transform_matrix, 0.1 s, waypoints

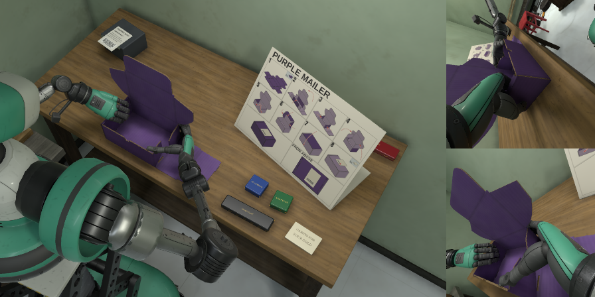R 457 -84 869, 14 98 -16, 99 -15 -2, 96, tips 26 -21 119, 20 116 118, 4 114 122, -12 114 117, -28 107 101. L 483 96 838, 49 -14 -86, 19 98 -4, 5, tips 14 -38 122, 20 -58 124, 4 -58 124, -13 -58 121, -28 -58 109. Base. Camera -241 -602 2103, 50 22 -84, 41 -91 0
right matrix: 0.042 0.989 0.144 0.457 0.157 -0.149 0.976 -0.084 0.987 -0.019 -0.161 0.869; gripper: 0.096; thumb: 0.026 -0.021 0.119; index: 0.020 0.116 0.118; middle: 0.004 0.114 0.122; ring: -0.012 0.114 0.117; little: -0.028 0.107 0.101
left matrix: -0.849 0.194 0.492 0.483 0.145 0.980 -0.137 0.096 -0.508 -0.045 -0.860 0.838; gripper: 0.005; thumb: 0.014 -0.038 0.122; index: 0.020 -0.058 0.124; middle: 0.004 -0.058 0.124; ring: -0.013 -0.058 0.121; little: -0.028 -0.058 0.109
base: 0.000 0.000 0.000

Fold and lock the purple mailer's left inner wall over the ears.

right matrix: 0.030 0.989 0.147 0.457 0.160 -0.149 0.976 -0.083 0.987 -0.006 -0.163 0.864; gripper: 0.095; thumb: 0.015 -0.018 0.120; index: 0.021 0.114 0.119; middle: 0.004 0.113 0.121
left matrix: -0.845 0.195 0.498 0.484 0.144 0.980 -0.138 0.096 -0.514 -0.045 -0.856 0.820; gripper: 0.000; thumb: 0.016 -0.048 0.119; index: 0.020 -0.051 0.122; middle: 0.004 -0.056 0.124; ring: -0.012 -0.056 0.121; little: -0.027 -0.058 0.109
base: 0.000 0.001 0.000
